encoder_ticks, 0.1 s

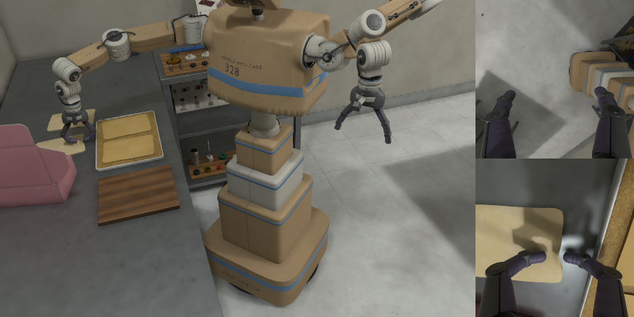R joints 94 42 -113 36 -74 16 -53, 473 -546 6, 7 -5 -100, -76 64 -8, 24, tips 0 -21 130, 0 20 131. L joints 19 132 -4 132 -71 40 -140, 213 458 216, 0 0 -100, 0 -100 0, 126, tips 0 75 146, 0 -74 147. Torso joints 450. Base. Camera 1229 747 904, -65 -47 -60, -55 83 -6
3116,2528,761,2458,1211,2225,1443,24,0,-21,130,0,20,131,2266,3555,1999,3547,1240,2503,459,126,0,75,146,0,-74,147,450,0,0,2048

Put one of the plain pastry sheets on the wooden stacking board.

3105,2516,752,2433,1223,2239,1436,24,0,-21,130,0,20,131,2267,3555,1999,3547,1240,2503,459,126,0,75,146,0,-74,147,450,0,0,2048
